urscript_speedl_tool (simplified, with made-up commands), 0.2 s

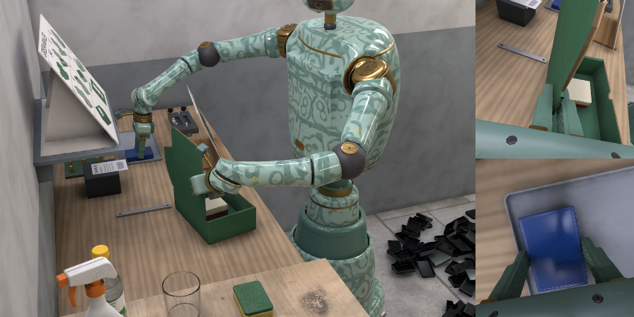R -380 887 1800, -17 98 -6, -31 0 95, 67. L -111 737 1279, -38 54 75, 89 1 45, 8. Base. Camera 917, -1 46 89, 100 2 0

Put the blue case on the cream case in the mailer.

right: speedl(in_tool([0.000, 0.004, 0.004, 0.00, 0.00, 0.00]), a=5)
right: rq_move(118)
left: speedl(in_tool([0.000, 0.000, 0.000, 0.00, 0.00, 0.00]), a=5)
left: rq_move(237)
set_base([0.000, 0.000, 0.00])
